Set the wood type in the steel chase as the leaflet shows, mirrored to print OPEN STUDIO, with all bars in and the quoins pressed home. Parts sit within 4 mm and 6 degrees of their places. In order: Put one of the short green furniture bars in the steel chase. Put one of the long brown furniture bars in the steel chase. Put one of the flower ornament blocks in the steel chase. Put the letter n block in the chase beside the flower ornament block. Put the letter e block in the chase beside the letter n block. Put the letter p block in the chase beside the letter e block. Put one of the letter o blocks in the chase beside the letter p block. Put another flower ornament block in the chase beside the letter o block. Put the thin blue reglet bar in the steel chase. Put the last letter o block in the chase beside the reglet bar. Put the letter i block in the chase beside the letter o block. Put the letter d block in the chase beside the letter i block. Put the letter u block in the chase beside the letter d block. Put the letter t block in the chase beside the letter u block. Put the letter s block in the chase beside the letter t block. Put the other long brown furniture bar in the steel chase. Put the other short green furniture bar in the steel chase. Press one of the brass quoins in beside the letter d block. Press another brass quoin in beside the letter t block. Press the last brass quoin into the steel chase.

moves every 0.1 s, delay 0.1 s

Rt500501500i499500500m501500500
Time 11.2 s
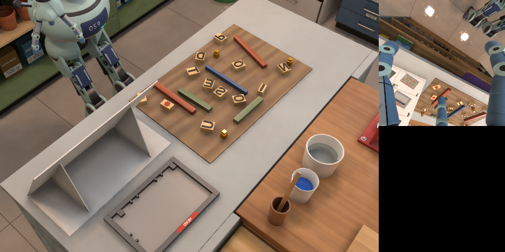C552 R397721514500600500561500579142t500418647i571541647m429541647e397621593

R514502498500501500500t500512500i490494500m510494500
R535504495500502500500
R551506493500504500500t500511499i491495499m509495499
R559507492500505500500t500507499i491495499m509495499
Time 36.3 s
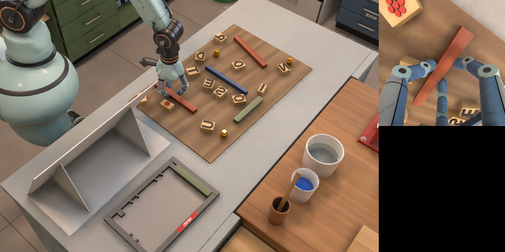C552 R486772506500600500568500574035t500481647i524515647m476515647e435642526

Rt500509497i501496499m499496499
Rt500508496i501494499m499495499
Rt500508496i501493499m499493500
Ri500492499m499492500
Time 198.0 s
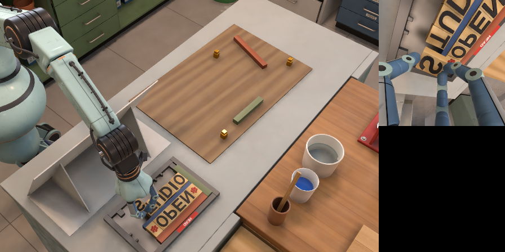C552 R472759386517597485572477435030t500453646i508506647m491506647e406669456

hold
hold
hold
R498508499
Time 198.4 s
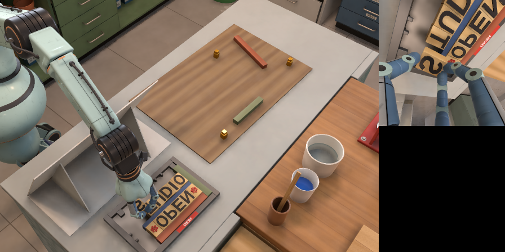C552 R472759386517597485572477435030t500453646i508506647m491506647e406669456

R497514498501499499500
R498510498
R499503499
hold
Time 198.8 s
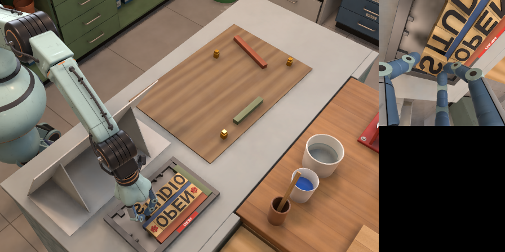C552 R471763385518597486573477435030t500453646i508506647m491506647e406671454

hold
R500506500500500499500
R500513500
R500514500
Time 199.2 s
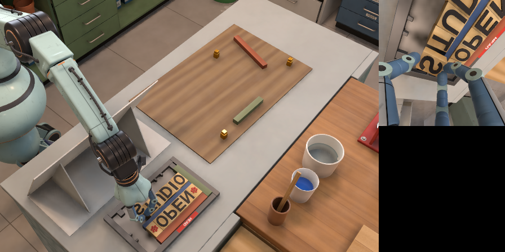C552 R471764385518597486572477435030t500453646i508506647m491506647e406671454

R500512500
R501509501
R502505501
R502502500
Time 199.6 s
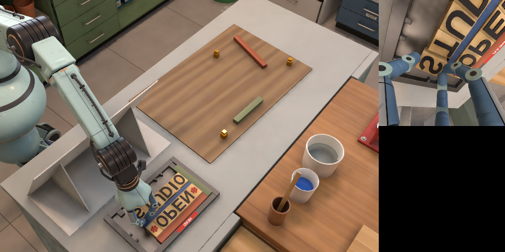C552 R471769385519597486572477435030t500453646i508506647m491506647e407673454

R503500499
hold
hold
hold
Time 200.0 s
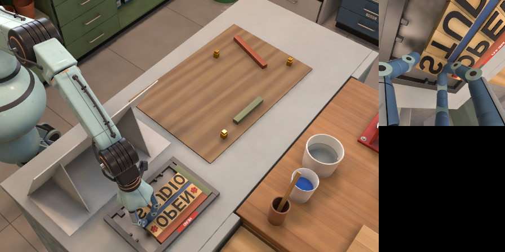C552 R472769385519597486572477435030t500453646i508506647m491506647e407675453

Rt500483499i500497499m501498499
Rt500473497i500496499m502497499
Rt500470495i500496499m503496499
Rt500491499i500499500m501499500
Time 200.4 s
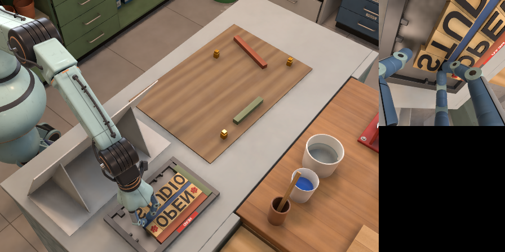C552 R472769385519597486572477435040t500434645i509503646m492504646e407674453

Rt500509502i500502500m500501500
Rt500523504
Rt500515502m499502500
Rt500506501
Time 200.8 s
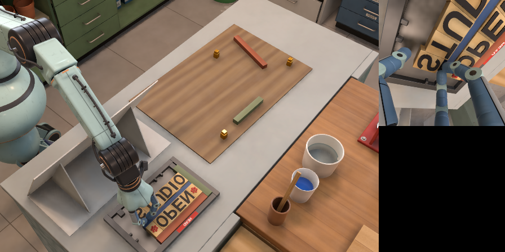C552 R472769385519597486572477435035t500442647i509504646m492504646e407674453

Rt500498500
Rt500497500
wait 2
R501499499
R503498498499499499500
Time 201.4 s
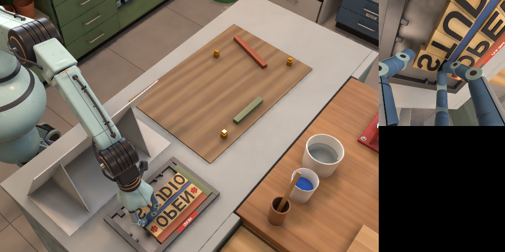C552 R472769385519597486572477435035t500443647i509505646m492505646e407674453

R505498496
R506499496500500500500
R504500497
hold
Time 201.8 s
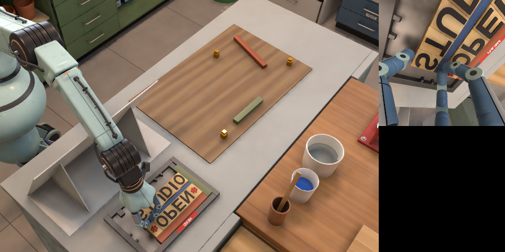C552 R474769383519597485573476436035t500442647i509505646m492505646e408676453

hold
R497498501
R496496502
R497493502
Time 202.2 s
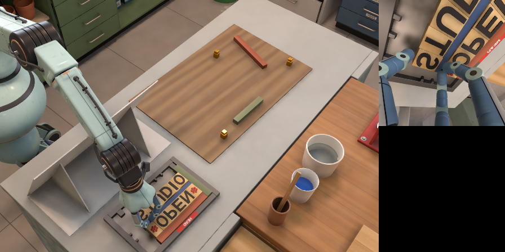C552 R473768383519597485573476436035t500442647i509505646m492505646e408676453

R498488502
R497479504502503502500
R496471509504507504500
R492474520507513508500
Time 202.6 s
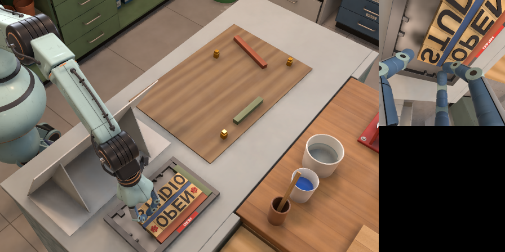C552 R472761385517598486571478433035t500442647i509505646m492505646e407672454

R489481529511519511500
R489488530510518510500
R490493525508513507500
R493497514505507503500
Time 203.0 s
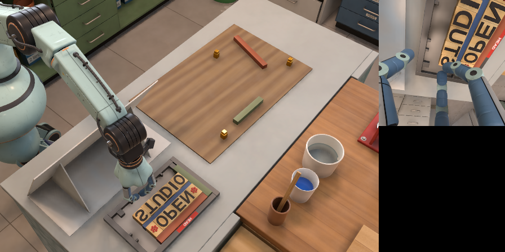C552 R467753397502600497554496416035t500442647i509505646m492505646e407668458

R498499504
hold
hold
Rt500513500i509506501m490505501
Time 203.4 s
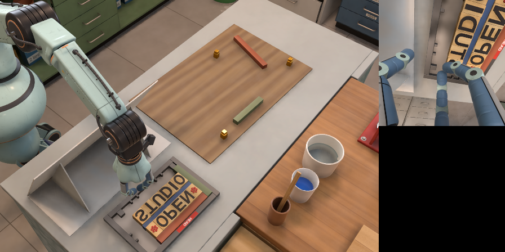C552 R466753399501600500551500414035t500442647i509505646m492505646e407666459

Rt500524501i508505499m491505500
Rt500523500i508505499m490506500
Rt500521499i510506500
Rt500515499i511506501
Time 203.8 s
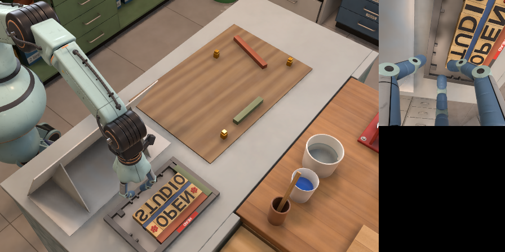C552 R466753399501600500551500414033t500465648i516510645m483510646e407667459

Ri508505501
hold
Rt500501500
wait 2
B503499502
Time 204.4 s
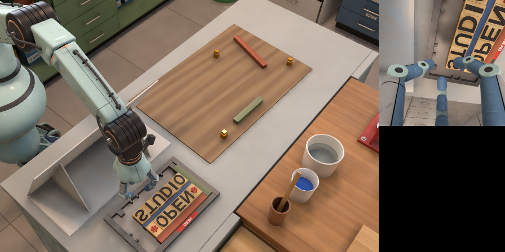C552 R466753399501600500551500414034t500477647i526515647m480512646e407667459

B509497508
R501501501 B519494516
B530491525
B539489532
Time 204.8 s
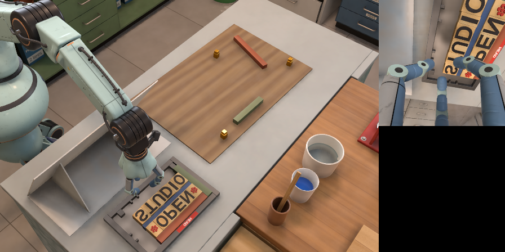C552 R472753404501600500553500415034t500477647i526515647m480512646e412667462

B546487539
B552486544
B557484548
B563483553
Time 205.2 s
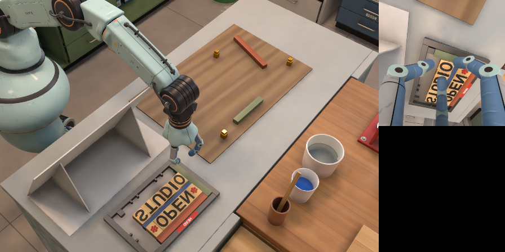C552 R500753432501600500562500422034t500477647i526515647m480512646e434667483

B566483555
B565483554
R497498499500500500500 B564483555
B561484552
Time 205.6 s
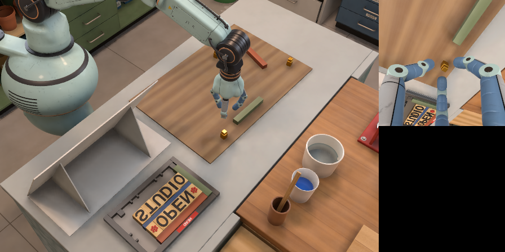C552 R535753476500600500574500433034t500477647i526515647m480512646e461667516

R500500500 B557484549
B552486544
B544488537
B537490531
